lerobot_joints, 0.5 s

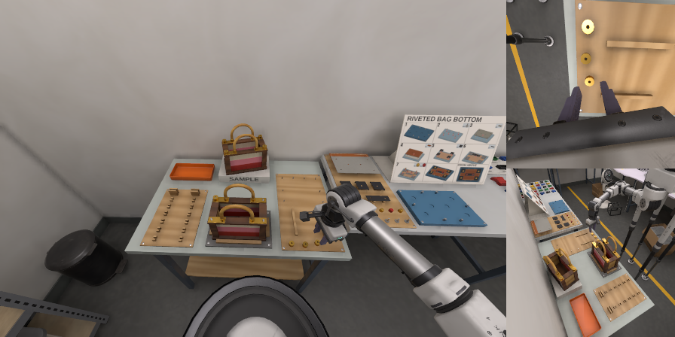R joints 101 83 -98 128 -100 87 -79, 540 -224 59, 0 0 -100, 96 27 0, 34. Torso joints 677. Base. Camera 252 3 666, 72 3 -70, 4 -100 0
{"j1.pos": 101.3, "j2.pos": 83.5, "j3.pos": -98.3, "j4.pos": 127.7, "j5.pos": -100.0, "j6.pos": 87.3, "j7.pos": -78.7, "grip.pos": 31, "t1.pos": 676.6, "forward.pos": 0.0, "left.pos": 0.0, "turn_left.pos": 0.0}

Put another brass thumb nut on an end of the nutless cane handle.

{"j1.pos": 101.7, "j2.pos": 82.4, "j3.pos": -99.8, "j4.pos": 127.0, "j5.pos": -102.2, "j6.pos": 86.8, "j7.pos": -79.7, "grip.pos": 31, "t1.pos": 675.1, "forward.pos": -0.1, "left.pos": 0.0, "turn_left.pos": 0.0}
